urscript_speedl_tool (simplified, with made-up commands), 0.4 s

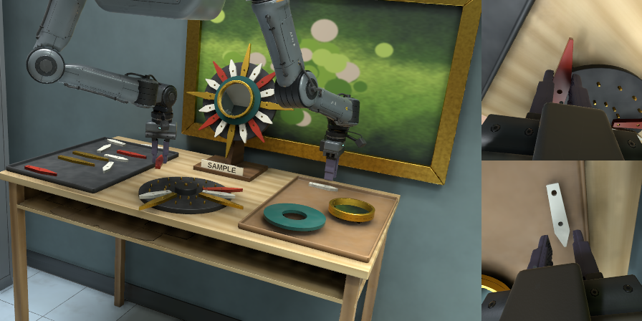R 344 501 1606, 0 100 0, 41 0 91, 31. L -220 483 1573, -1 100 0, 100 1 6, 23. Base. Camera 1358, 2 28 96, 100 -9 0

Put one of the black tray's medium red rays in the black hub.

right: speedl(in_tool([0.000, 0.000, 0.000, 0.00, 0.00, 0.00]), a=5)
right: rq_move(170)
left: speedl(in_tool([-0.022, 0.142, 0.047, -0.01, 0.00, -0.36]), a=5)
left: rq_move(218)
set_base([0.000, 0.000, 0.000])
